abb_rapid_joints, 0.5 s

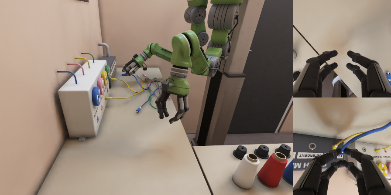R joints -14 -22 34 104 26 -71 -78, 562 -53 104, 77 29 -57, -35 94 0, 2, tips 18 -8 146, 18 11 146, -18 5 147, -18 -4 147. L joints 49 -17 77 62 128 137 -143, 381 544 137, 16 20 -97, 73 -68 -1, 24, tips 18 20 146, 18 -20 147, -18 -20 147, -18 20 146. Torso joints 736. Base. Camera 507 1031 474, -8 -88 -47, -100 8 2
T_ROB_R: MoveAbsJ [-13.7,-22.3,33.7,104.0,26.3,-70.6,-77.6], vmax, fine, tool0;
T_ROB_R: g_MoveTo 2.2;
T_ROB_R: Set_thumb [18.2,-7.7,146.0];
T_ROB_R: Set_index [18.4,10.6,146.0];
T_ROB_R: Set_middle [-18.4,5.4,147.2];
T_ROB_R: Set_ring [-18.4,-4.1,147.3];
T_ROB_L: MoveAbsJ [48.9,-17.0,77.3,61.7,128.2,136.7,-143.4], vmax, fine, tool0;
T_ROB_L: g_MoveTo 23.8;
T_ROB_L: Set_thumb [18.4,20.1,146.4];
T_ROB_L: Set_index [18.4,-19.7,146.7];
T_ROB_L: Set_middle [-18.4,-19.7,146.7];
T_ROB_L: Set_ring [-18.4,19.7,146.5];
Set_torso [736.3];
Set_base [0.0,0.0,0.0];

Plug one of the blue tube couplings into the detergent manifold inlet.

T_ROB_R: MoveAbsJ [-8.3,-20.8,32.1,100.3,13.0,-67.4,-65.4], vmax, fine, tool0;
T_ROB_R: g_MoveTo 0.0;
T_ROB_R: Set_thumb [18.1,13.0,134.2];
T_ROB_R: Set_index [18.4,-20.3,128.1];
T_ROB_R: Set_middle [-18.4,-28.3,125.3];
T_ROB_R: Set_ring [-18.4,29.8,124.4];
T_ROB_L: MoveAbsJ [48.9,-16.9,77.2,61.7,128.2,136.6,-143.3], vmax, fine, tool0;
T_ROB_L: g_MoveTo 24.1;
T_ROB_L: Set_thumb [18.4,20.1,146.8];
T_ROB_L: Set_index [18.4,-20.0,146.8];
T_ROB_L: Set_middle [-18.4,-20.0,146.8];
T_ROB_L: Set_ring [-18.4,20.3,146.7];
Set_base [-0.1,0.0,0.0];
